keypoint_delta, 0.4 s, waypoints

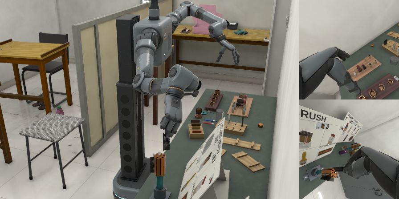R 54 592 1060, -40 91 -2, 9 2 -100, 0, tips 24 40 123, 24 55 122, 6 44 75, -13 40 67. L 482 600 1994, -7 99 -14, -89 0 45, 96, tips 17 13 122, 29 -106 123, 6 -107 125, -18 -107 121. Base. Camera 885, -1 39 92, 100 1 0

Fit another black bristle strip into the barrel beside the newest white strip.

R508538499490495501488494501t501507498i500495498m500500500r500500500 L500500500 B500500500
